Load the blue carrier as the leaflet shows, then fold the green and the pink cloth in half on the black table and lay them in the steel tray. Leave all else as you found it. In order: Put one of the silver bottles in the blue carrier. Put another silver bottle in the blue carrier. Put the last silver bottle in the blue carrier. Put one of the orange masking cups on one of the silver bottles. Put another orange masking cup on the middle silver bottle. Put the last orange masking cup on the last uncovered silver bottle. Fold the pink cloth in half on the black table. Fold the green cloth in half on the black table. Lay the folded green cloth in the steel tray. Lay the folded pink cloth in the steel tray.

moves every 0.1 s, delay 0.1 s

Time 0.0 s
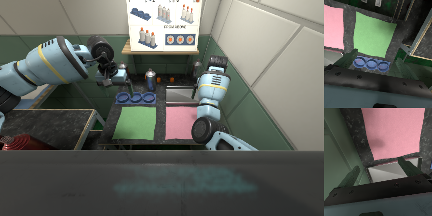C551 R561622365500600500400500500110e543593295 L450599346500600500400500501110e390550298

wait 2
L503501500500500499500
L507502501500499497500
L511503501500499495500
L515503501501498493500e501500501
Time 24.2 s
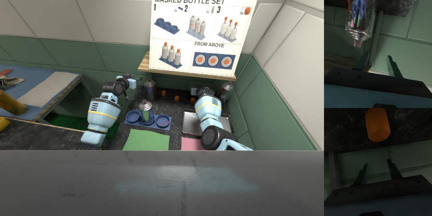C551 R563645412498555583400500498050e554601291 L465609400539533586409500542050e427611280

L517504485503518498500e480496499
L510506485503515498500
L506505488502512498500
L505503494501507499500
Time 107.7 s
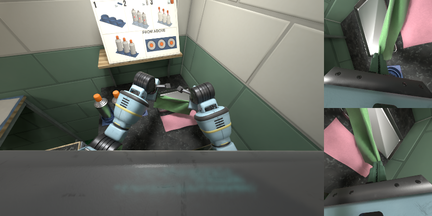C551 R543623358505584553524447581002e568618270 L497622372525584547476553419003e448608285

hold
hold
hold
hold
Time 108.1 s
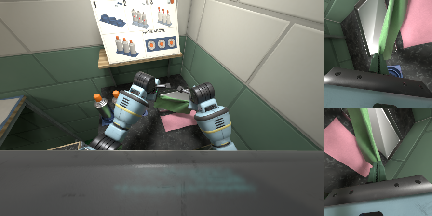C551 R543623358505584553524447581002e568618270 L497623372525584547476553419003e448608285

hold
R502499514502494500500 L502499504502494500500
R504499528504488500500 L504499508504489500500
R506498536505486500500 L506499511505486500500
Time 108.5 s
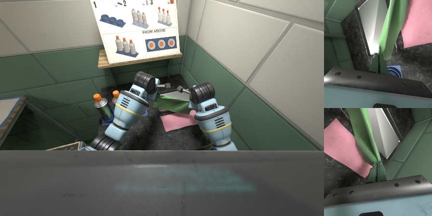C551 R543623360504584555520446582002e569617271 L497622373523584549479554418003e449608285

R506498539505484500500 L506499512505484500500
R506498540505483500500 L506498512506482500500
R506498540506482501500 L505498512506482500500
R506498540506482501500e514480521 L504498512506483500500
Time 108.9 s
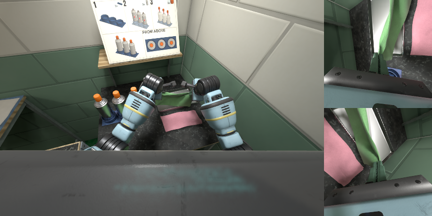C551 R546622377490580560501440580002e574612279 L500622377510580560499560420003e455606284

R505498540506483500500e511478522 L502498513506484501500
R502498540509487501500 L501498518508487501500
R498499540511491502500 L500499524511491502500e500490511
R493499540514495503500 L495499532514495503500e491489515
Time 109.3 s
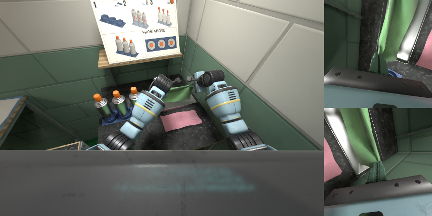C551 R547621395475573563484432572002e578603288 L501621384495573568516568428003e462603286

R489499540517498504500 L490500537516499504500e490489514
R488503539516500505500 L489504538516500504500e495487512
R489508536513500504500 L489508536513500503500
R493519524505500501500 L493519525504501501500
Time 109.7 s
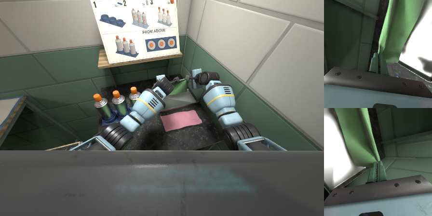C551 R544622412468556576485418555002e573597294 L498622399488556582515583446003e459597292

R497528511496500498500 L497528510495501499500
R501530494489500496500 L502529493488500497500
R505527480484500496500 L506527480484500495500
R507527473482501495500 L508527474483500495500
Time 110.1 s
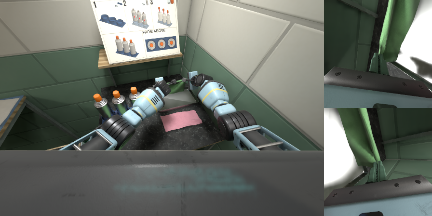C551 R543632417469559574484420557002e567589300 L496632404488559580516580443003e462591295

R508526473482501495500 L508526473483500495500
R508527473483500495500 L508526473482500495500
R508526473483500495500 L507526473482500495500e500501499
R507525472482500495500 L508526472482500495500e498500502
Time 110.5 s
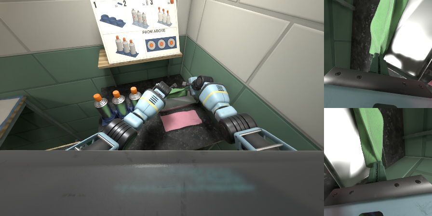C551 R546643406474578556479439576002e569592299 L500643393494579562521561424003e464594293

R507524473483500496500 L507524473483500495500e500498502
R506520478485500496500 L506519477486500496500e501496502
R505514483489500497528 L505514482489500497528e500495502
R503506487494500498500 L503507487e498501500
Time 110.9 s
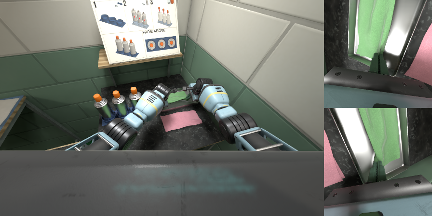C551 R549654394480591535476461589002e569591299 L503653381500591541525540412003e464593293

R503500489 L502500491e496507497
R502489492 L502490492499500500500e495509495
R502484491 L502484492
R503481487499500500500 L503481489
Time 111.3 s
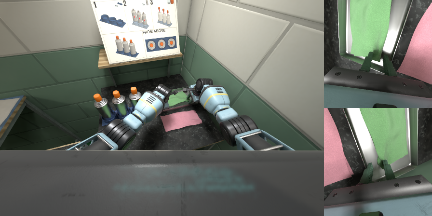C551 R550653390481593530475466591030e571594297 L504653377501593536525534409031e462595292

R505481481 L504480483
R508489468498501500500e522521477 L507489470498501499500
R510499456496501500500 L510498458496502499500
R511503450495501499500 L511502452495502499500
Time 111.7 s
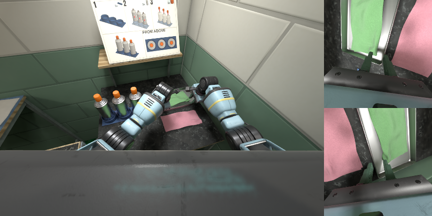C551 R553646380482594529476467591030e578602289 L506646368502594534525533409031e460602287

R511504449495502499500 L511503451496502499500
R510504452496502499500 L510505453496501499500e493519478
R510506455496501499500 L510507457495501499500e493515482
R509509461495501499500 L509509463494501499500e495511486
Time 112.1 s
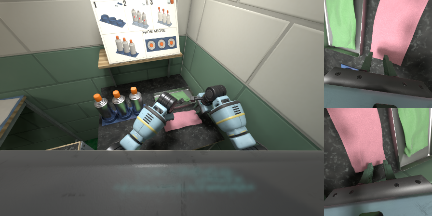C551 R557647359484596524478473594030e587612274 L510647348504596529523527406031e458612276

R507512468494500499500 L508511469494500499500e497509488
R506513474493500499500 L506512475494500499500e498506490
R505514478494500499500 L505514479494500499500e497505493
R503509487 L503510488e497502497
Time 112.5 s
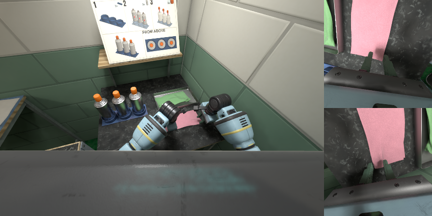C551 R560652344486598516478481596030e592616264 L514652333506598520522519404031e456616270

R501505496498500500500 L501505496
R500501501 L500501500
L500502500
hold
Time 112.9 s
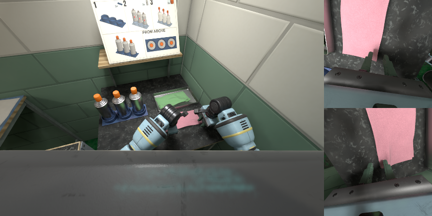C551 R561655341486598512478485596030e592617262 L515654330507598518523516404031e455617269

hold
R500501501500500500496 L500500501499500500495
R499504503497500499500 L498503503497500499500
R497507505494500498500 L497507505494501498500
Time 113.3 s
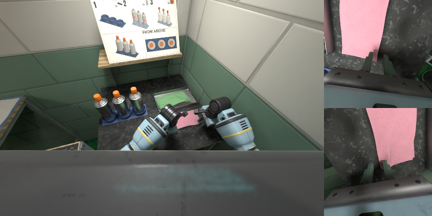C551 R561655341486598512478485596026e592617262 L515655330507598516522514404026e456617270

R497508506494500498500 L496507505493501498500
R498507505495500499500 L497506504494500499500
R499507502497500499500 L499506503
R499508501 L501507501
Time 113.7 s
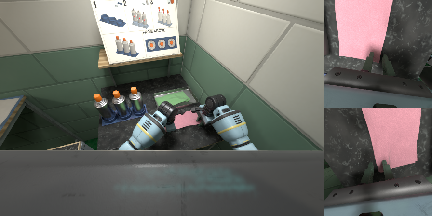C551 R560658343489599504477494597026e589615268 L513658332509599507522505403026e456615272

R499507500 L501505500
R499504500 L500503500
R500504500 L500502500
L500502500
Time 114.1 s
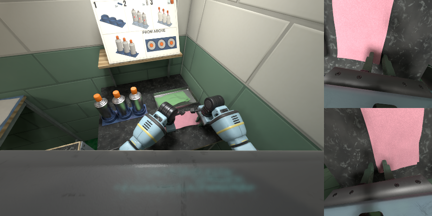C551 R560660344489599504477494597026e588615269 L513660333509599508522506403026e457615272

L500502500
R500503500500500501495 L500502501500500499495
R499503501 L499503502
R499503502499500500493 L499503503499500500491
R499503503 L499502503
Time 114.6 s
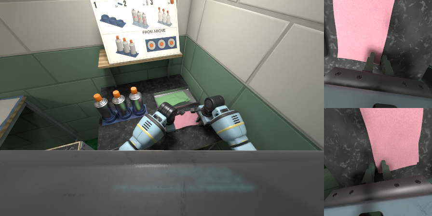C551 R560660344489599504478494597020e588615269 L513660333510599508522506403021e456615272

R499503502500500500495 L499503503500500500493
R499503503 L499502504
R499503503 L499502504
R500501501 L500501501
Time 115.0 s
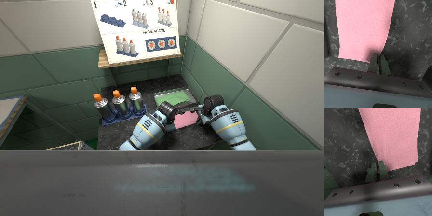C551 R560660345489599504478494597010e588615270 L513660334509599508522506403008e457615273

hold
R500501500 L500501500
hold
hold
R500500500500500500495 L500500500500500500495
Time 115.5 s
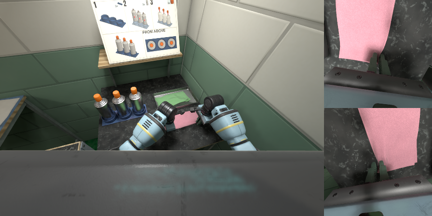C551 R560660345489599503478494597010e588615269 L513660334509599508522506403009e457615273

R500499500500500500495 L500499500
R500495502502500501500 L499495502502500501500
R500491503505500502500 L499491504505500501500
R500490503505500502500 L499490504506500501500
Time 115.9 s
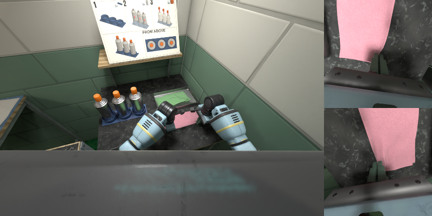C551 R559659345489599505478493597002e588615269 L513659334509599509522507403003e457615272

R500492502504500501500 L499493502505500501500
R500496501 L499496501502500501490
R500499500501500500500
hold
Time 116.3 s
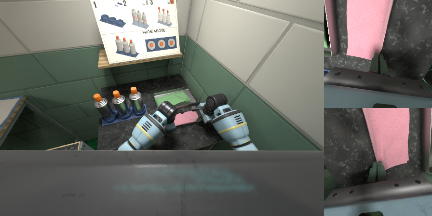C551 R559655346487599511478487597002e589615268 L513655335507598516522514403003e456615272

hold
hold
hold
Re496502499
Re487505498
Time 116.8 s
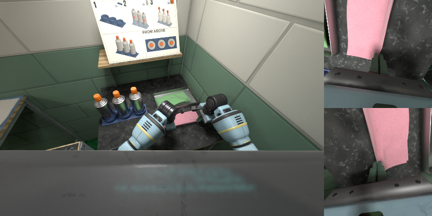C551 R559655346487599511478486596002e589615267 L513655335507599515522513403003e456615272

Re480508497
Re479507497
hold
hold
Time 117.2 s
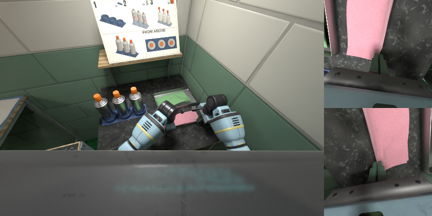C551 R559655346486598511478486596002e582618266 L513655335507599515522513403003e456615272

hold
R500501500
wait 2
R500498501501500500500 L500498501501500500500
R499485503506500501500 L499486504506500502500
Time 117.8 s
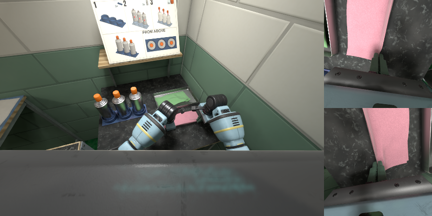C551 R559656346487599511478486596002e581618266 L513655335507599515522513403003e456615272

R498470506511500503500 L498472506512500503500
R498460510515500504500 L497461509515499504500e494499505
R497456513517500504500 L497457512516499504500e494496509
R496454519517500504500 L496453518517500504500e496493513
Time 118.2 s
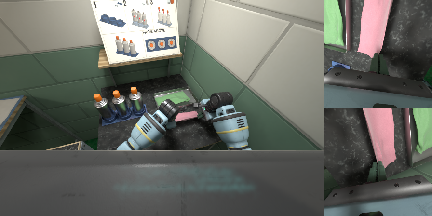C551 R559644349483595526478471593002e583619264 L512644338504595530522529407003e454615273

R495453525516500504500 L495453524517500504500e497489516
R492464534514500503500 L492463533514499504500e497486519
R490476543512499503500 L490474541512499503500e496485521
R489489549509498502500 L489487548510499503500e496485520
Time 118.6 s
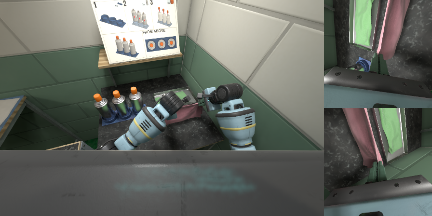C551 R556625360478585547481449584002e582617269 L510625348498585552520551416003e453611280

R489495552508498502500 L489494551508499502500e498484519
R489496553507499502500 L489496552508498501500e500482519
R489498553507499502500 L488497552508498502500e501481518
R488498553509499502500 L487498552510499503500e501482516
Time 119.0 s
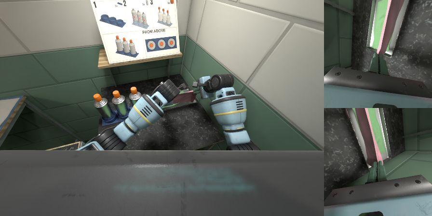C551 R551622381474578557481438576002e577610281 L505621370494578562520562424003e452603288

R488499552512499503500 L487499552512500503500e501483514
R487500551515499503500 L486500551515500503500e501484512
R487502549516500504500 L487501548516500504500e503485511
R490506539512500503500 L489507537511500503500e506487509
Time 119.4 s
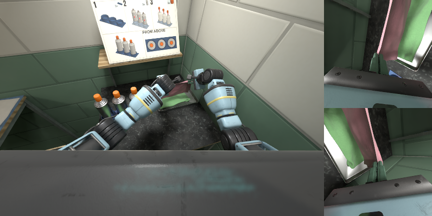C551 R546621404470567568482426565002e571600292 L499621392490566575518575437003e453595295

R493514529507501502500 L492515526506500501500e509488506
R495514524504501501500 L495516520e512486505
R499520508497500499500 L498520506496500499500
R503528490488500496500 L503527489488500497500
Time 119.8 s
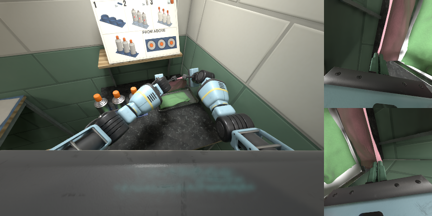C551 R542625419468556576485418555002e565589300 L496625406488556582515583446003e457589299

R507530477484500495500 L506530476483500496500
R509528472483501495500 L508530471482500495500
R509531469482501495500 L509529470482500495500
R509529470482500495500 L509529470483500495500
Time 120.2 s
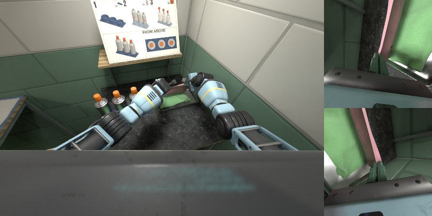C551 R544637411472573562481432571002e566589300 L498637398492573568520568429003e459590297

R509529470482500495500 L508529470483500495500
R509528470482500495500 L508529470482500495500
R508524473485500496500 L507524474485500496500
R506518479488500497528 L506518479488500497528
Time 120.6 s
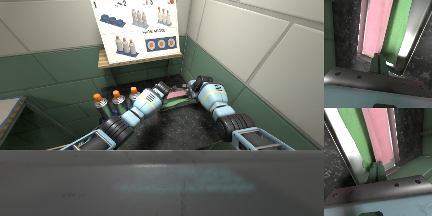C551 R548650398478589541477455586002e566591299 L501650385498588547524546414003e461593295

R504511484492500498500 L504510484492499498500
R503500490 L503500490
R502491491 L502491492500500500500
R502484491 L502483492e490508497
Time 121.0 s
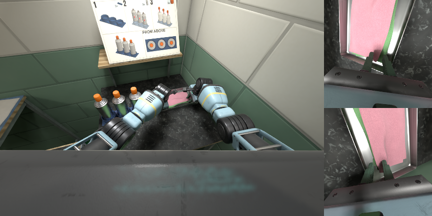C551 R550654391481593530475466591030e567593298 L504654378501593536526534410031e462594293

R501476494501500500500 L501475494501500501500
R500469497503500501500 L501469497502500501500
R499460503505500502500 L500460503505500501500
R498454508507500502500 L498454508507500502500
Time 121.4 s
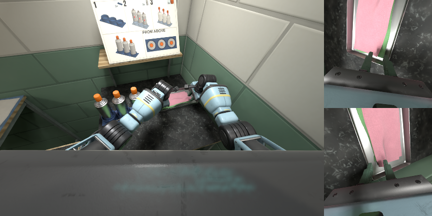C551 R551644388480593532476464590030e570598294 L504644375500593538525537410031e458597293

R497456510507500502500 L497456510508500502500
R497465509506500502500 L497465509506500502500
R498480506504500501500 L498480505503500501500e497494506
R500492502 Le497497504
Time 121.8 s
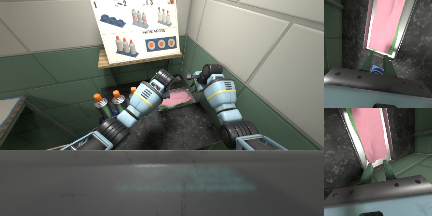C551 R550626392478588541477454586030e571596295 L503626379498588547524546415031e457595295

L500500500
R500500500
hold
hold
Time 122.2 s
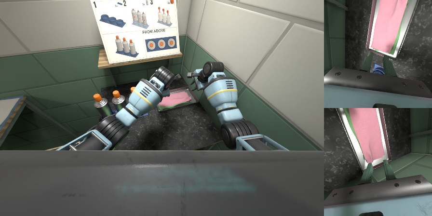C551 R549624392478588542477453585030e571596295 L503624379498588548524547415031e456594295

hold
L501501500
hold
hold
hold
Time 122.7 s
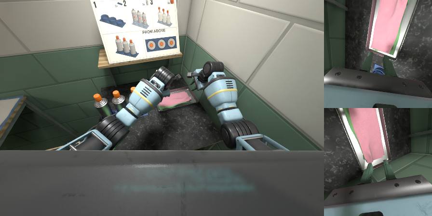C551 R549624392478588542477453585030e571596295 L503624379498588548524547415031e456594295

hold
hold
hold
hold
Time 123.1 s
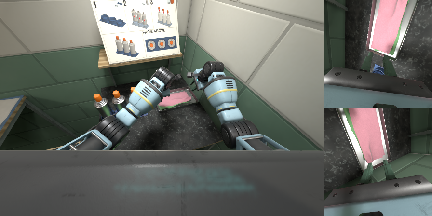C551 R549624392478588542477453585030e571596295 L503624379498588548524547415031e456594295

hold
hold
hold
hold
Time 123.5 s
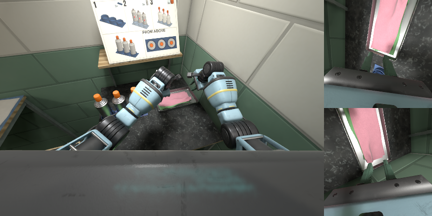C551 R549624392478588542477453585030e571596295 L503624379498588548524547415031e456594295

done
